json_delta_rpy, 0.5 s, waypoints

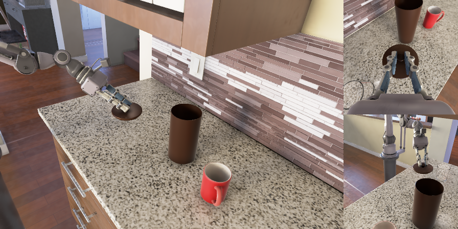R 458 -220 168, 58 -56 -59, -72 -69 -4, 19. Camera 106 -866 605, 55 63 -54, 78 -62 6

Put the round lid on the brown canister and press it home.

{"arm": {"position": {"x": 59.9, "y": -87.0, "z": 65.1}, "rotation": {"roll": 0.5, "pitch": -2.6, "yaw": 2.5}, "grip": 0.00}}
